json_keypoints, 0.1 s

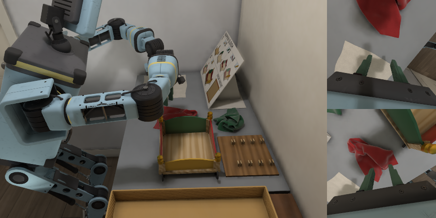R 520 -20 893, 0 0 -100, -67 -75 0, 38. L 505 177 871, -1 0 -100, -100 -2 1, 52. Base. Camera 351 -964 1527, 12 81 -58, 98 -20 -7
{"right": {"points": [520.1, -19.6, 1013.2, 539.5, 2.0, 893.2, 500.7, -41.7, 893.3]}, "left": {"points": [506.6, 177.0, 991.5, 469.4, 176.7, 871.9, 541.2, 178.1, 871.1]}, "base": [0.0, 0.0, 0.000]}

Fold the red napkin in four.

{"right": {"points": [494.3, -25.6, 1008.2, 516.8, -7.3, 888.2, 471.6, -44.3, 888.3]}, "left": {"points": [499.8, 165.5, 991.5, 465.6, 163.8, 871.8, 531.3, 167.9, 871.1]}}
